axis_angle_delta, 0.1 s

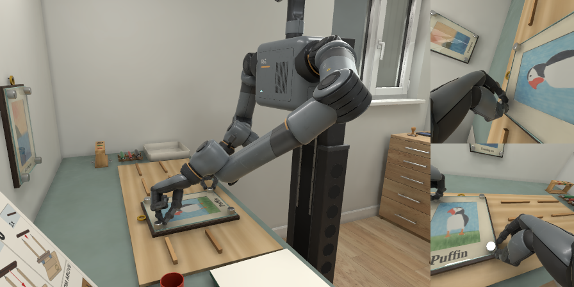R 381 0 41, 15 38 -91, 81 -58 -11, 4, tips 17 32 124, 25 61 125, 6 44 75, -13 40 67. L 594 183 43, 31 26 -91, -78 62 -9, 0, tips 17 -39 122, 24 -52 122, 6 -45 63, -14 -43 56. Base. Camera 735 886 425, -38 -89 -23, -92 39 0

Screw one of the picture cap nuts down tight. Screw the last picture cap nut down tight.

right position: 0.0 0.0 0.2; gripper: 0.4; thumb: 0.0 0.0 0.0; index: 0.0 0.1 0.0; middle: 0.0 0.0 0.1; ring: 0.0 0.0 0.0
left position: 0.1 0.1 0.2; thumb: 0.0 0.1 0.1; index: 0.0 -0.3 0.1; middle: 0.0 0.1 0.1; ring: 0.0 0.1 0.2
base: 0.0 0.0 0.0
